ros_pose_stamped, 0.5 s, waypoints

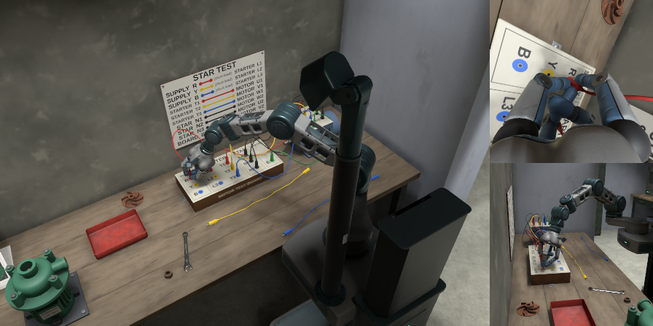R 685 269 851, 35 34 -87, 91 -34 23, 0, tips 0 -16 157, 24 0 161, 0 -24 98, 2 0 145. Base. Camera -532 624 2006, 67 -32 -67, -49 -87 -7
pose: {position: {x: 0.6846, y: 0.2691, z: 0.8507}, orientation: {x: -0.781, y: -0.572, z: -0.249, w: 0.035}}
gripper: {position: 0.0000}
thumb: {thumb_x: 0.0000, thumb_y: -0.0156, thumb_z: 0.1575}
index: {index_x: 0.0235, index_y: 0.0000, index_z: 0.1608}
middle: {middle_x: 0.0000, middle_y: -0.0237, middle_z: 0.0981}
ring: {ring_x: 0.0018, ring_y: 0.0000, ring_z: 0.1454}
base: {forward: 0.0000, left: 0.0000, turn_left: 0.000}

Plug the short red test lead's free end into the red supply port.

pose: {position: {x: 0.6843, y: 0.2694, z: 0.8466}, orientation: {x: -0.793, y: -0.555, z: -0.247, w: 0.032}}
thumb: {thumb_x: 0.0000, thumb_y: -0.0156, thumb_z: 0.1573}
index: {index_x: 0.0056, index_y: 0.0000, index_z: 0.1531}
middle: {middle_x: 0.0000, middle_y: -0.0239, middle_z: 0.0979}
ring: {ring_x: 0.0087, ring_y: 0.0000, ring_z: 0.1413}
